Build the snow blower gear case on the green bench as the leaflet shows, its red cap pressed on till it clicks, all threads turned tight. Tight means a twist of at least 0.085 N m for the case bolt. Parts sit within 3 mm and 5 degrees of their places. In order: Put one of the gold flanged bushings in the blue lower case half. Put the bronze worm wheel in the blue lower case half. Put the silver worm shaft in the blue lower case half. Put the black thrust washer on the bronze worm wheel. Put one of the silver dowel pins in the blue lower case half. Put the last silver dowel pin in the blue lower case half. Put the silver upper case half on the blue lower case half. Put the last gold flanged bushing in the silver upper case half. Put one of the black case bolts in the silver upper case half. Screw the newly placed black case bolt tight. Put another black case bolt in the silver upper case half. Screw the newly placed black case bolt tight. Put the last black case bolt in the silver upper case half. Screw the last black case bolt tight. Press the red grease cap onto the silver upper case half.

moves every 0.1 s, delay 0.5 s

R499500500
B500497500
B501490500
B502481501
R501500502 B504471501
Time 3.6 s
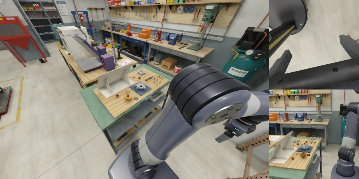C542 R610618298501600500578499562110e531531281 E461542

B505462501
B505453501
B506446502
B507441502
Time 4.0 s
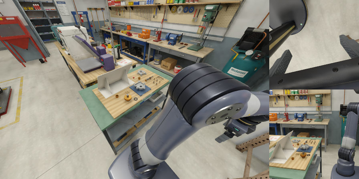C542 R610618298501600500579499562110e530531280 E461542

B507437502
B507435502
B508431502
B508432502
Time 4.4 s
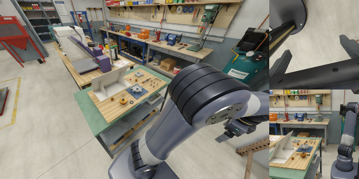C542 R610618298501600500578499562110e529531279 E461542

B508433502
B507436502
B507441502
B506447502
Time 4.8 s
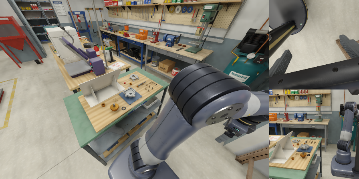C542 R610618298501600500578499562110e528531278 E461542

B505452501
B504460501
B504469501
B503479501
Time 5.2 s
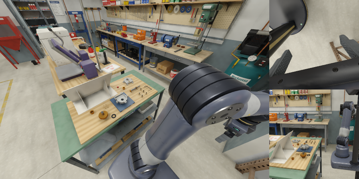C542 R610618298500600500578500562110e528531278 E461542

B502488500
hold
hold
hold
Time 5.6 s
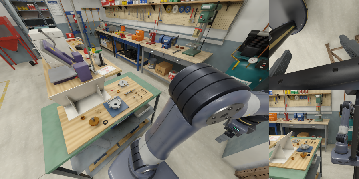C542 R610618298500600500578500562110e529531279 E461542

hold
hold
B501494500
B504483501
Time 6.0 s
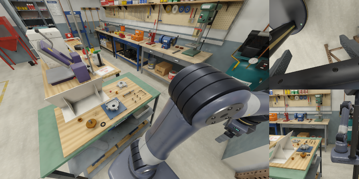C542 R610618298501600500578499562110e530531281 E461542

B507469502
B509457502
B511448503
B512443503
B513440503
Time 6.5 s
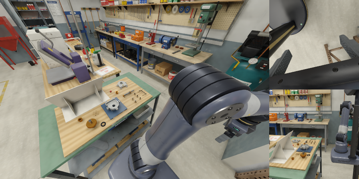C542 R610618298501600500578499562110e531531281 E461542

B512442503
B512445504
B511450503
B509459502
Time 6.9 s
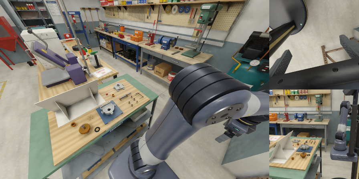C542 R610618298501600500578499562110e531531281 E461542

B506471502
B503485501
hold
hold
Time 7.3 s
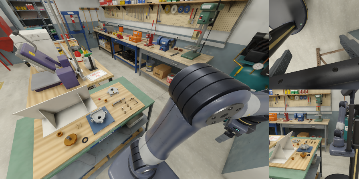C542 R610618298501600500578499562110e530531281 E461542

hold
hold
hold
hold
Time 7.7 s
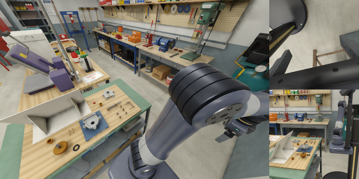C542 R610618298500600500578500562110e530531280 E461542

hold
E508503
E532510
E565521
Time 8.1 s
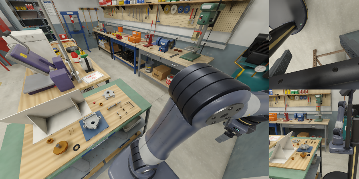C542 R610618298501600500578499562110e531531281 E461542

E596531
E613537
E612536
E592530
E558518
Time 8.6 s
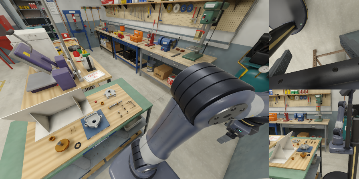C542 R611618296501600500580499561110e532531280 E462542

hold
hold
hold
hold
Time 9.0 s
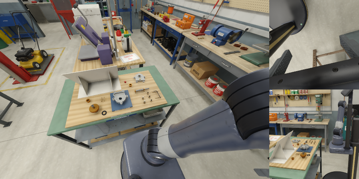C551 R629615241501600500598499519110e551528262 E488551

hold
hold
R501500516
R501500533
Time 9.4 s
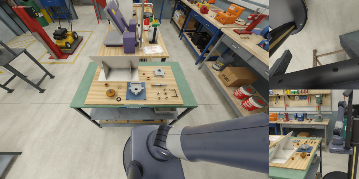C554 R628613215501600500600499499110e556527252 E500554

R502500546
R502501552
R501501556
R500501556
R497501556
